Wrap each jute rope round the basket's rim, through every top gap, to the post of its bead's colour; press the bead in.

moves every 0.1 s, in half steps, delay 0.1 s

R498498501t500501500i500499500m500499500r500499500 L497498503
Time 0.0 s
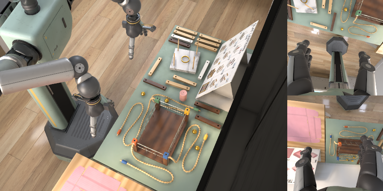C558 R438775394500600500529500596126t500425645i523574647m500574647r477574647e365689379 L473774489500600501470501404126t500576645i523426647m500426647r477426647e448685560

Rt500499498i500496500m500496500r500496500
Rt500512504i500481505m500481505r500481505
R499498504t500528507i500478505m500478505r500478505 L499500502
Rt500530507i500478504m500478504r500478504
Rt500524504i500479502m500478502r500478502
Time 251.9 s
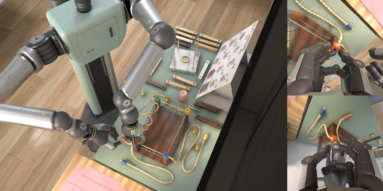C558 R449814389554582518468500595023t500479645i523524647m500519646r477479597e337735386 L468825393500600500400500493003t500516647i523480647m500495644r477522598e502720452

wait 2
L501500502
hold
L501498502
L501498502
hold
L501502502
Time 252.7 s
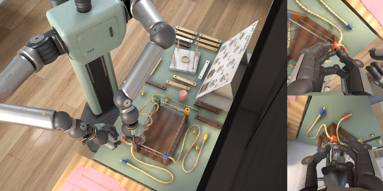C558 R449814389554582518468500595023t500479645i523524647m500519646r477479597e338735386 L468825393500600500400500493000t500511645i523480647m500495644r477522598e502720452

L501506504
L501506504
hold
Lt500498500
hold
hold
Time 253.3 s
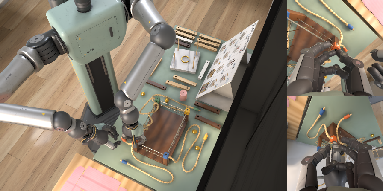C558 R449814389554582518468500595023t500479645i523524647m500519646r477479597e338735386 L468826393500600500400500493000t500511645i523480647m500495645r477522598e503721452

Lt500516499i500496500m500487502
Lt500514497
Lt500512495m500487502
L499500502t500510498
Lt500502501
Lt500499503
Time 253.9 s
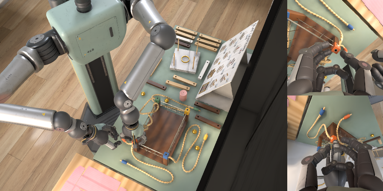C558 R449814389554582518468500595023t500479645i523524647m500519646r477479597e338735386 L468827393500600500400500493024t500523642i523476647m500482647r477522598e503721452

Lt500496502
hold
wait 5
L499498504
hold
hold
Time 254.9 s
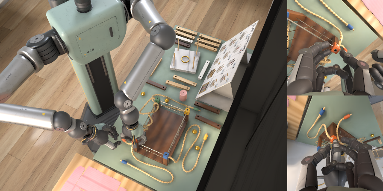C558 R449814389554582518468500595023t500479645i523524647m500519646r477479597e338735386 L468827393500600500400500493023t500521645i523476647m500481647r477522598e502721452

hold
R485498502 L501464504500496500500
R470500504501506504500 L505432505501490502500
R479500515503524518500e509484498 L515440506503468505500
R499502525509540529500e548468482 L526466509506444508500
R514504531509548536500 L537482510509432511500
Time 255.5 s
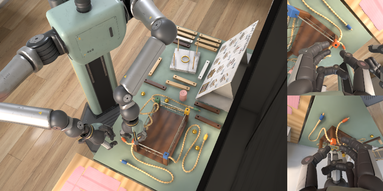C558 R445815390551585516475497597023t500479645i523524647m500519646r477479597e336735387 L469817394499600501402499482023t500521645i523476647m500481647r477522598e505717455

R515506529508548538500 L537486510509430511500
R512504530508550538500 L532484511509428511500
R509504529509550536500 L530480512509430511500
R508504531509550536500e606466492 L528480512510432509500
R509506529509550536500 L530482512508432508500e537504523
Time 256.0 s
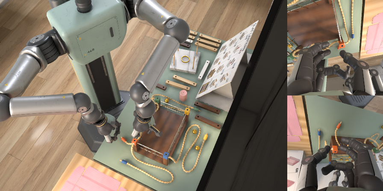C558 R447817397525597506523488597023t500479645i523524647m500519646r477479597e360725381 L478813396486599505434494425023t500521645i523476647m500481647r477522598e517721459

R511506528509550536500 L532482513508430510500e540496530
R513508528509548536500 L532482513508432510500
R512512526507546533500e593498509 L530484512508436508500
R511522522507540529500e583494515 L526486509508444508500
R511552511505524518500e564514507 L513490506505466505500
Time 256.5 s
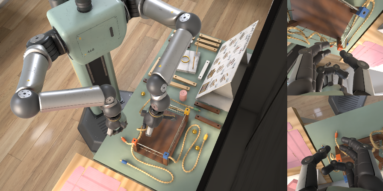C558 R449819404495599510566496575023t500479645i523524647m500519646r477479597e386720382 L486808398476597500492498400023t500521645i523476647m500481647r477522598e528723468

R513580499e545548496
R510594492e534570491 L498498501
R510588492 L498500501500500500500
R507552498
R502516501
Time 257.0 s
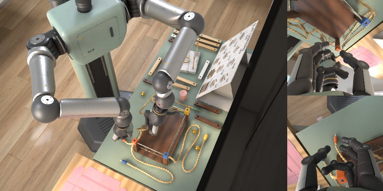C558 R453840404488598514574500568023t500479645i523524647m500519646r477479597e398732382 L488807398474597498508500400023t500521645i523476647m500481647r477522598e531724470

hold
hold
hold
R499498502
L498500501
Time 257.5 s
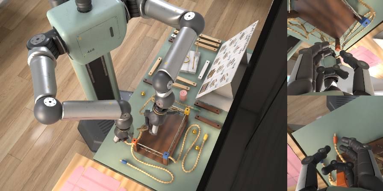C558 R453842404488598513574500568023t500479645i523524647m500519646r477479597e399733382 L488807399474597498508500400023t500521645i523476647m500481647r477522598e531724470

L498500501
hold
hold
R496524505
R493550511498502499500
R492556512
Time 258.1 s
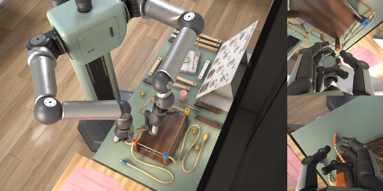C558 R453844404488598513574500568023t500479645i523524647m500519646r477479597e399735381 L488807399474597498507500400023t500521645i523476647m500481647r477522598e531724470

R495548511500502500500
R496536507
R495526505
R497512503
hold
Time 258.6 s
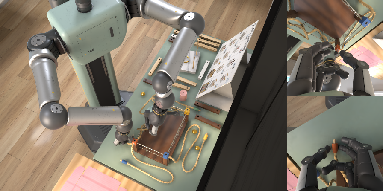C558 R452856406488598513575500567023t500479645i523524647m500519646r477479597e401743381 L488807398474597498507500400023t500521645i523476647m500481647r477522598e531724470

hold
Rt500504500m500494500
Rt500510500m500495501
Rt500509500
Rt500509500
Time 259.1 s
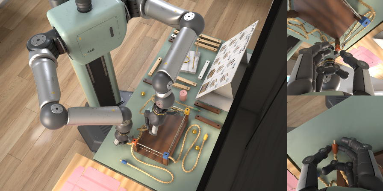C558 R452856406488598513575500567013t500484645i523524647m500515647r477479597e401743381 L488807399474597498507500400023t500521645i523476647m500481647r477522598e531724470

Rt500508499
hold
Rt500504498
Rt500496499
Rt500494498
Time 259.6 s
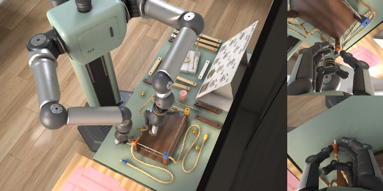C558 R451856406488598513575500567012t500486646i523524647m500516648r477479597e401743381 L488807398474597498507500400023t500521645i523476647m500481647r477522598e531724470

Rt500494497 L499498502
Rt500495497
Rt500499499
Rt500502501
R498494499t500503502
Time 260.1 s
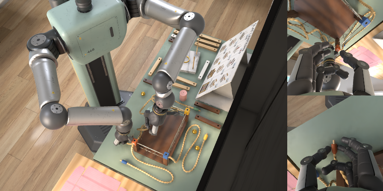C558 R452856406488598513575500567016t500480643i523524647m500514647r477479597e401743381 L488807399474597498507500400023t500521645i523476647m500481647r477522598e531724470

R501482498t500503502
R505458497e499472502
R505436495e497456503
R505446497
R502476501
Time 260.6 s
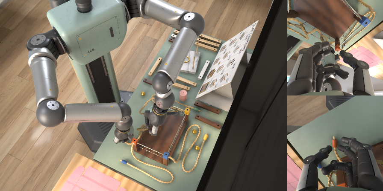C558 R453846405489599513575500567013t500483645i523524647m500514647r477479597e400737381 L488807398474597498507500400023t500521645i523476647m500481647r477522598e531724470

hold
hold
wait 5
Rt500498500m500502500
Rt500495500m500505499
hold
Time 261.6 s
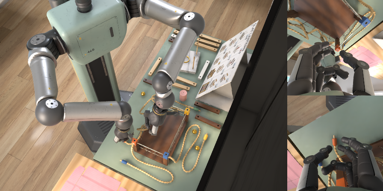C558 R453845405488598513575500567013t500483645i523524647m500514647r477479597e399735381 L488807398474597498507500400023t500521645i523476647m500481647r477522598e531724470

Rt500497500
Rm500502500
hold
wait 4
R495530503500498500500
R493558504500496500500
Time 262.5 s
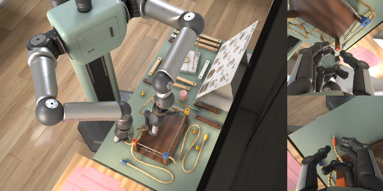C558 R453845405488598513575500567022t500479645i523524647m500519647r477479597e399735381 L488807398474597498507500400023t500521645i523476647m500481647r477522598e531724470

R493556504
R495538505498498499500
R496518505
hold
Rt500499500m500501500
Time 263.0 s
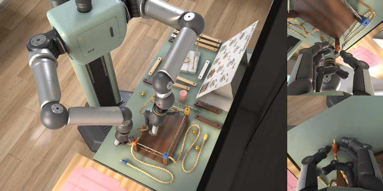C558 R452856406488599512573501568022t500479645i523524647m500519646r477479597e401743381 L488807398474597498507500400023t500521645i523476647m500481647r477522598e531724470

Rm500502500
Rm500503501
R499502502
Rm500504502
R499500502
hold
Rm500501500
hold
Rt500506500m500495501
Rt500509501m500494500
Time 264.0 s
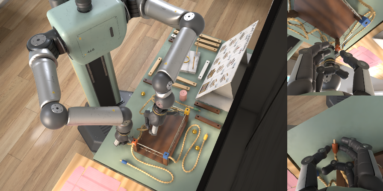C558 R452856406488599512573500568022t500479645i523524647m500519646r477479597e401743381 L488807398474597498507500400023t500521645i523476647m500481647r477522598e531724470

Rt500508501
Rt500507500
Rm500497500
Rt500504499
Rt500502498
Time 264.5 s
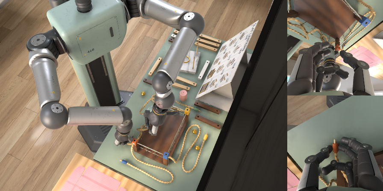C558 R452856405488599512573501568013t500485646i523524647m500516647r477479597e401743381 L487807398474597498507500400023t500521645i523476647m500481647r477522598e531724470

Rt500501497
Rt500499497
Rt500499497
Rt500499498
Rt500500499
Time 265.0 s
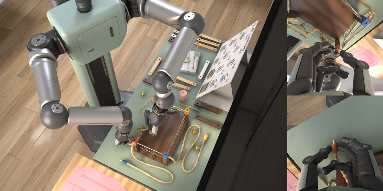C558 R452856406488599512573500568013t500483643i523524647m500514647r477479597e401743381 L488807398474597498507500400023t500521645i523476647m500481647r477522598e531724470

Rt500502501
R498500501t500504503
R498490499t500505503
R501474498t500506502
R505452495t500506501e498466501
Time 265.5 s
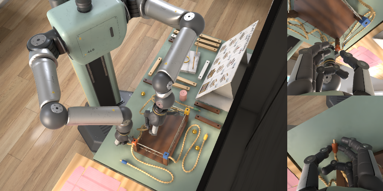C558 R452854405488599512573500568013t500484646i523524647m500515648r477479597e401741381 L488807398474597498507500400023t500521645i523476647m500481647r477522598e531724470

R505440495
R505456497t500502498
Rt500497497
R499498502t500494498
Rt500494498
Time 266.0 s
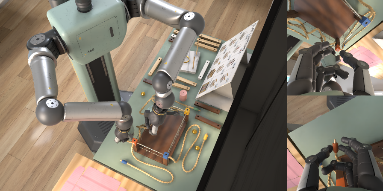C558 R453846404488599512573500568014t500484645i523524647m500515648r477479597e400736382 L488807398474597498507500400023t500521645i523476647m500481647r477522598e531724470

hold
Rt500502500
hold
hold
hold
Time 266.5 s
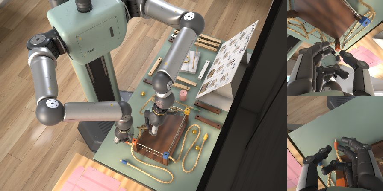C558 R453846404488599512573500568013t500482645i523524647m500513647r477479597e400736382 L488807398474597498507500400023t500521645i523476647m500481647r477522598e531724470

hold
Rt500496500m500505499
hold
Rt500496500m500506500
hold
hold
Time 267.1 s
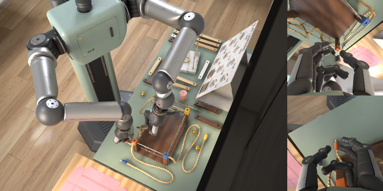C558 R453846404488599512573500568021t500479645i523524647m500518647r477479597e400736382 L488807398474597498507500400023t500521645i523476647m500481647r477522598e531724470

hold
Rm500501500
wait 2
R507524498494496492500
R512550495487494486500
R507550498489496489500
R501534502
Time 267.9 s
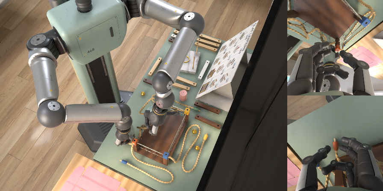C558 R455853403493600507571500570022t500479645i523524647m500519647r477479597e400739381 L488807398474597498507500400023t500521645i523476647m500481647r477522598e531724470

R499516504
R499504502
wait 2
R499498502t500505500m500495501
Rm500493500
Rt500504500m500493499
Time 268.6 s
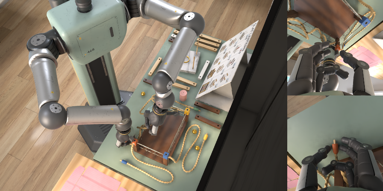C558 R455856403495600505571500570021t500480645i523524647m500519647r477479597e400742381 L488807398474597498507500400023t500521645i523476647m500481647r477522598e531724470

Rm500491498
Rm500491497
Rt500503499m500491497
Rt500504499m500490496
Rt500506498
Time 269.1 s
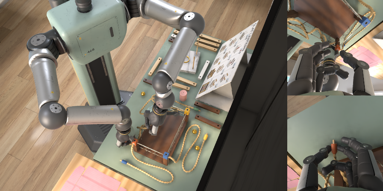C558 R455856404495600505571500570012t500482646i523524647m500512646r477479597e400742381 L488807398474597498507500400023t500521645i523476647m500481647r477522598e531724470

Rt500508497
Rt500510496
hold
hold
R499492502
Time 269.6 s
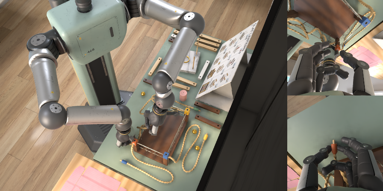C558 R455856404495600505571500570011t500483645i523524647m500512646r477479597e400742381 L488807398474597498507500400023t500521645i523476647m500481647r477522598e531724470

R499486502
R493478504
R487476509
R490482508e499482502
Re502490501
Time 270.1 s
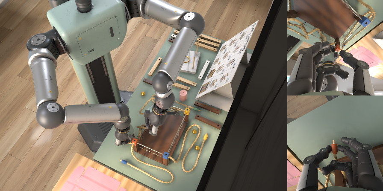C558 R454852404495600505571500571011t500483645i523524647m500512646r477479597e398739381 L488807398474597498507500400023t500521645i523476647m500481647r477522598e531724470

hold
hold
hold
hold
R477474508504476507500
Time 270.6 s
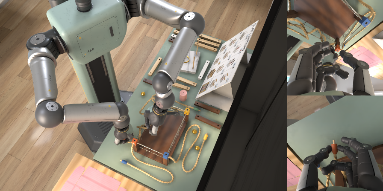C558 R453852404495600506571500570011t500484645i523524647m500512646r477479597e398738381 L488807398474597498507500400023t500521645i523476647m500481647r477522598e531724469

R456450515510456515500
R449442519512452518500
R452446518510456517500
R456450515507466519500
R461452512507476519500
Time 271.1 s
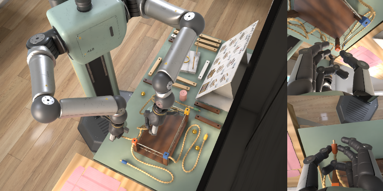C558 R443841408481598509544500590011t500484645i523524647m500512646r477479597e398729382 L488807398474597498507500400023t500521645i523476647m500481647r477522598e531724470

R463454513506482516500
R463456513506482516500e510464515
R463456515505480518500e524444527
R465458513504482516500e520446526
R479472509502490509500
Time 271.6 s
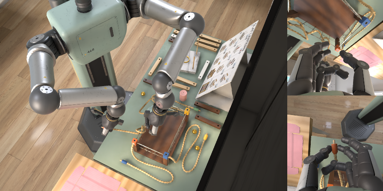C558 R432828411464593509525500597011t500484645i523524647m500512646r477479597e400718386 L488807398474597498507500400023t500521645i523476647m500481647r477522598e531724470

R491490504501496504500
hold
hold
hold
hold
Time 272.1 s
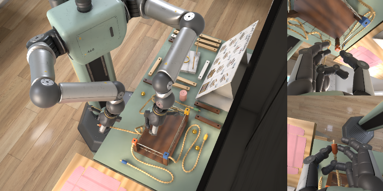C558 R430825411460591508520500598011t500484645i523524647m500512646r477479597e401714388 L488807398474597498507500400023t500521645i523476647m500481647r477522598e531724470

R518480488502484471500 L499498502499502502500
R537462473505466445500 L502498499
R539454465506458433500 L499496498499504504500
R539456465505456431500 L499496498501504504500
R541456466504458433500e343524496 L501498496501504504500
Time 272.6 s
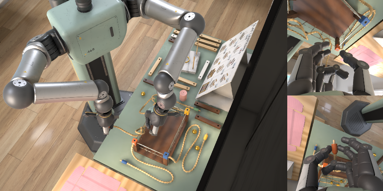C558 R439817404502600506490494599011t500484645i523524647m500512646r477479597e372711385 L488807398471596499505500400023t500521645i523476647m500481647r477522598e531724469

R543460466506460433500e354546503 L503498497499502504500
R543480470515462438500e377570501 L504496499498502506500
R543502472524464442500e415580499 L504496499498504506500
R544518475531464446500e452584493 L504498499501504504500
R544524475535466447500e483590487 L502498499501504504500
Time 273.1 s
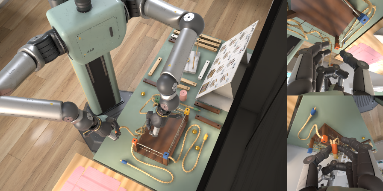C558 R450812397547584527457495590011t500484645i523524647m500512646r477479597e346724385 L489806397467595499502500400023t500521645i523476647m500481647r477522598e531725469

R544528477537466448500e514588481 L502498499499502504500
R543528479537466450500e544578475 L504498499498502506500
R545528481535466449500 L504496499498504506500
R542528483534468451500 L504496501501504504500
R525518490521480470500 L501498502
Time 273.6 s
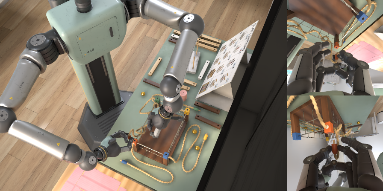C558 R462819391562541567428496569011t500484645i523524647m500512646r477479597e352745380 L489806395463593500499500400023t500521645i523476647m500481647r477522598e531726469

R508506500507494489500
hold
hold
hold
hold
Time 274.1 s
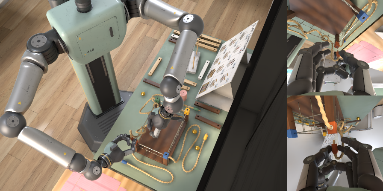C558 R464820390561531572424498565011t500484645i523524647m500512646r477479597e358753379 L489806395463593501499500400023t500521645i523476647m500481647r477522598e531726469

hold
R503500503 L503500503
hold
hold
hold
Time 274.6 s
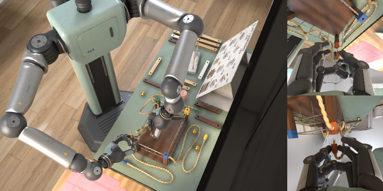C558 R465821390561531572424498565011t500484645i523524647m500512646r477479597e359754379 L490806395463593501499500400023t500521645i523476647m500481647r477522598e531726469

R509508511488500513500
R516516517479500523500
R513508514485500519500
hold
R499500502
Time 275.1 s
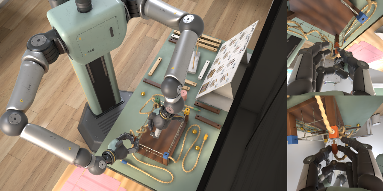C558 R467823392557545569425495566011t500484645i523524647m500512646r477479597e362748378 L490806395463593501499500400023t500521645i523476647m500481647r477522598e531726469

hold
hold
R499502504
R497506503
R497510503
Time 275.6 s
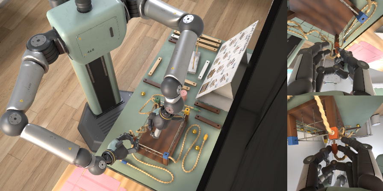C558 R467824392557545569425495566011t500484645i523524647m500512646r477479597e362748378 L490806395463593501499500400023t500521645i523476647m500481647r477522598e531726468

R499510504
hold
R501502502
hold
R499498502
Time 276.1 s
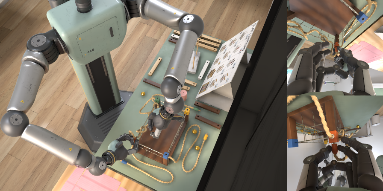C558 R467826392557545569425495566011t500484645i523524647m500512646r477479597e363749378 L490806395463593501499500400023t500521645i523476647m500481647r477522598e531726469

hold
hold
R499496504
hold
hold
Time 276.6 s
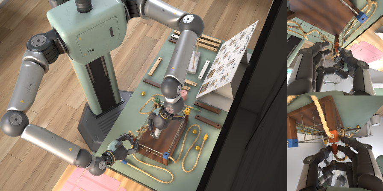C558 R466826392557545569425495566011t500484645i523524647m500512646r477479597e363749378 L490806395463593501499500400023t500521645i523476647m500481647r477522598e531726469

hold
R499500502
R499504502
R499506504
R499504504
hold
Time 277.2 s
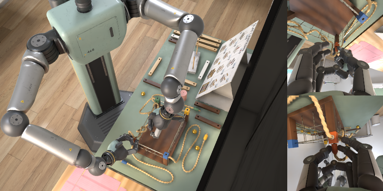C558 R466827392557545569425496566011t500484645i523524647m500512646r477479597e363749378 L490806395463593501499500400023t500521645i523476647m500481647r477522598e531726469

R499502502
Rt500500501
hold
hold
R499506502t500502500
R501508502t500505499
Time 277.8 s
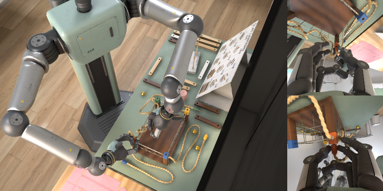C558 R466827392557545569425495565012t500481646i523524647m500511646r477479597e363750378 L490806395463593501499500400023t500521645i523476647m500481647r477522598e531726468

Rt500507497
hold
hold
Rt500491500m500505499
Rt500488500
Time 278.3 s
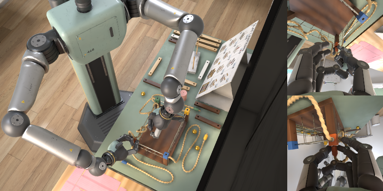C558 R466828392557545569425495565011t500482645i523524647m500511646r477479597e363750378 L490806395463593501499500400023t500521645i523476647m500481647r477522598e531726468

Rt500488500m500505499
Rt500495500m500506500
Rt500503500m500505501
Rt500506500
Rm500501501
